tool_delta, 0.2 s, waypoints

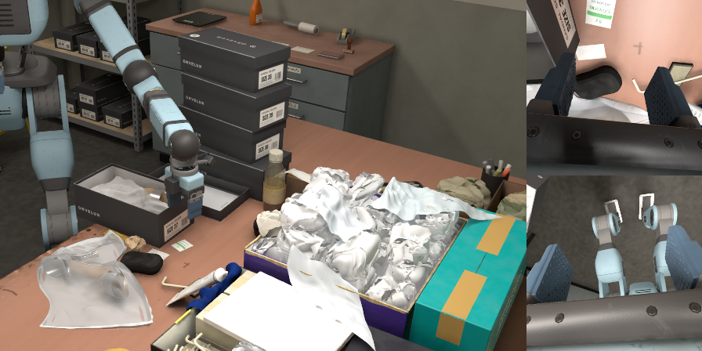R -688 568 1509, 0 100 0, -97 0 -23, 94. L -166 826 1402, -1 100 0, 72 1 -70, 70. Camera 963, 2 46 89, 100 -4 0

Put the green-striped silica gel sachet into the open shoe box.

R500500500 L500503541499500502500
